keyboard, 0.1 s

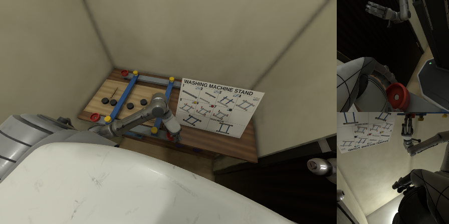R 281 528 -151, 49 -82 28, -60 -9 80, 104, tips 9 -10 133, 25 112 135, 7 113 135, -11 113 131. L 18 659 249, 0 100 1, -68 0 73, 49, tips 13 -17 134, 26 -83 135, 7 -83 135, -12 -47 60. Base. Camera 719, 0 85 53, 100 0 0

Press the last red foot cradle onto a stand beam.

L> r1 x15 thumb -1 1 0 middle 0 1 -1
